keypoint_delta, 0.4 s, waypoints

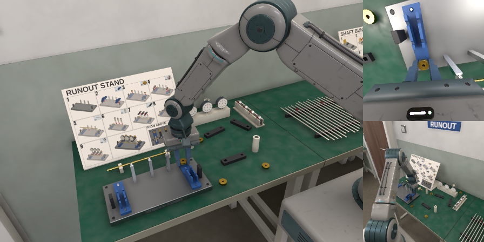R -32 622 698, 0 100 0, -96 0 -27, 24. Base. Camera 668, -3 55 84, 100 6 0

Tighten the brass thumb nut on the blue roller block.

R499499498471500474525500525 B500500500
